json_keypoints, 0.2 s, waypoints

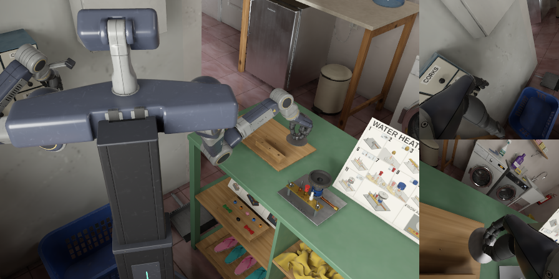R 334 -641 107, 0 1 -100, 14 -99 -1, 10, tips 15 35 124, 23 60 126, 5 60 125, -10 42 57, -22 41 51. L 402 259 338, 0 0 -100, -100 0 0, 96, tips 15 12 123, 21 -106 124, 4 -106 125, -13 -107 122, -28 -102 104. Base. Camera -824 -51 1102, 76 -15 -64, -17 -98 2
{"right": {"points": [334.1, -642.2, 226.8, 331.8, -625.7, 107.0, 336.0, -655.6, 106.6], "thumb": [14.6, 34.5, 124.2], "index": [23.4, 59.6, 125.7], "middle": [5.3, 59.7, 124.8], "ring": [-10.3, 41.5, 56.8], "little": [-21.7, 41.5, 51.4]}, "left": {"points": [402.4, 259.4, 458.5, 344.0, 259.4, 338.7, 460.0, 259.4, 338.3], "thumb": [15.1, 12.1, 123.1], "index": [21.1, -105.7, 124.2], "middle": [4.0, -106.2, 125.3], "ring": [-12.5, -106.9, 121.5], "little": [-27.7, -101.5, 103.8]}, "base": [0.0, 0.0, 0.000]}

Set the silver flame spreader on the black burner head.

{"right": {"points": [292.8, -642.7, 256.4, 291.2, -632.3, 136.5, 294.3, -652.0, 136.4], "thumb": [17.0, 54.3, 116.9], "index": [21.4, 47.6, 121.7], "middle": [5.3, 51.6, 121.4], "ring": [-9.6, 41.0, 57.0], "little": [-21.0, 40.7, 52.0]}, "left": {"points": [402.1, 259.5, 458.6, 343.9, 259.4, 338.7, 459.9, 259.4, 338.5], "thumb": [15.1, 12.0, 123.1], "little": [-28.1, -104.4, 102.2]}, "base": [0.0, -0.3, 0.000]}
